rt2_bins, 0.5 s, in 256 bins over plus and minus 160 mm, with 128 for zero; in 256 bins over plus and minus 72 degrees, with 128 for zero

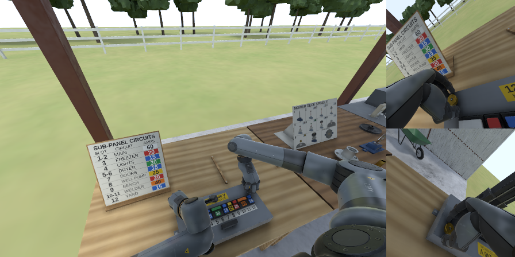R 404 -390 74, 0 0 -100, -100 6 0, 32, tips 17 23 123, 26 71 125, 6 71 125, -13 41 67. L 397 -60 75, 1 0 -100, -93 -38 0, 31, tips 17 -23 123, 26 -71 125, 6 -71 124, -13 -40 67. Base. Camera 133 -26 706, 76 -24 -61, -30 -95 0

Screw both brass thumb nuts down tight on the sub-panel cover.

0 128 128 128 128 128 128 171 128 128 128 128 128 128 128 128 128 128 128 128 128 127 128 128 128 128 171 128 128 128 128 128 128 128 128 128 128 128 128 128 128 128
